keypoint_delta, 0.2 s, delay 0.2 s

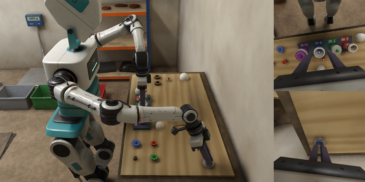R 278 862 785, 39 91 -12, 30 0 95, 11. L 0 792 1151, 0 100 0, 4 0 100, 72. Base. Camera 900, -2 53 85, 100 4 0

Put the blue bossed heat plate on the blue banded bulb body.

R483470522501501504499501496 L517473525500500500503501500 B500500500
